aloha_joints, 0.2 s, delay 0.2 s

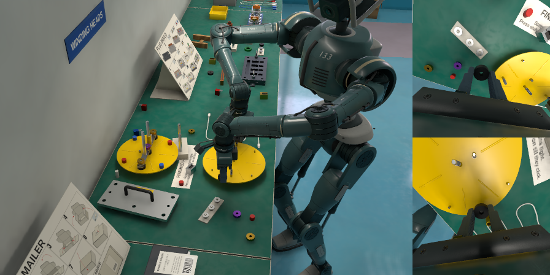R joints 89 24 -108 108 -97 73 -142, 385 -57 89, 0 -1 -100, 72 -69 0, 29. L joints 94 29 -110 78 -82 73 -152, 541 164 124, 0 1 -100, -34 -94 -1, 31. Torso joints 426. Base. Camera 1008 1190 1135, -29 -74 -60, -93 37 0
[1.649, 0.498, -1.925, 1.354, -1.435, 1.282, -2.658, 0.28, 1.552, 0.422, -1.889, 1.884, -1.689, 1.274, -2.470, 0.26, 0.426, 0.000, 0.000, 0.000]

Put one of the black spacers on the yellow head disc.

[1.649, 0.499, -1.925, 1.356, -1.436, 1.282, -2.657, 0.00, 1.523, 0.414, -1.908, 1.864, -1.720, 1.251, -2.470, 0.00, 0.426, 0.000, 0.000, 0.000]
